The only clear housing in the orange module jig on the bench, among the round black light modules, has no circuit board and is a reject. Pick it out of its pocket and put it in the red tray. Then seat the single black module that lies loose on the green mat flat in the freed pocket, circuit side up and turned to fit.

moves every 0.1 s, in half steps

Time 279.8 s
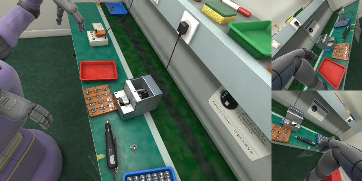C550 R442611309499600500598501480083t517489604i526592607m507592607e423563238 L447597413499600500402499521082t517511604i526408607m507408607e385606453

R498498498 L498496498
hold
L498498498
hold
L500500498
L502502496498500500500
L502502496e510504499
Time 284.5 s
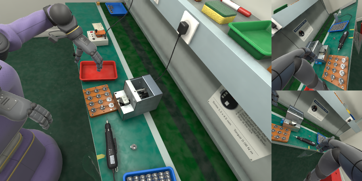C550 R442611308499600500598501480083t517489604i526592607m507592607e423564238 L470618379498600495403499525082t517511604i526408607m507408607e414606446

L502502494502498500500e508496497
L502502496502498500500e506494498
L500502496504498498500e504490498
L500502496e504492498
L500502496502498500500e504494500
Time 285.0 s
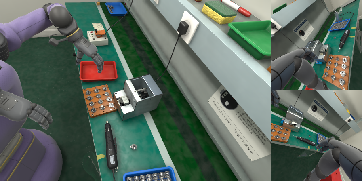C550 R442611308499600500598501480083t517489604i526592607m507592607e423564238 L471619378499600498403499523082t517511604i526408607m507408607e415604446

L500502498502498500500
L500500498502498498500
L498500498
L498500500502498500500e502494500
L500500500
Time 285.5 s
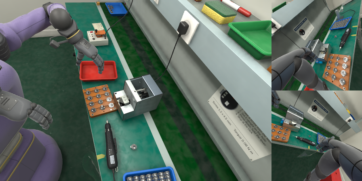C550 R442611308499600500598501480083t517489604i526592607m507592607e423564238 L471620378499600500402500521082t517511604i526408607m507408607e415603446

hold
L498500498
L498498498500498498500
hold
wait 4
L496496498
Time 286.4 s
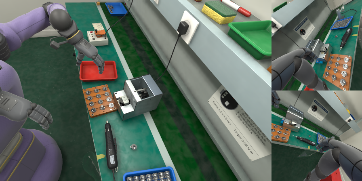C550 R442611308499600500598501480083t517489604i526592607m507592607e423564238 L472620378500600499402500520082t517511604i526408607m507408607e415602446

L496494498
L496494498
hold
hold
L500500494t500489501i500512500m500512500
L503504490
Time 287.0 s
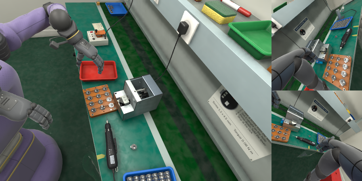C550 R442611308499600500598501480083t517489604i526592607m507592607e423564238 L472621377500600499402500521075t517505605i526414607m507414607e415603446

L507508485t500486501i500511500m500511500
L511512481t500488500i500511500m500511500e523502488
L512518475t500488500i500512500m500512500
L516520471502500500500t500488500i500512500m500512500
L520524465t500489500i500512500m500512500
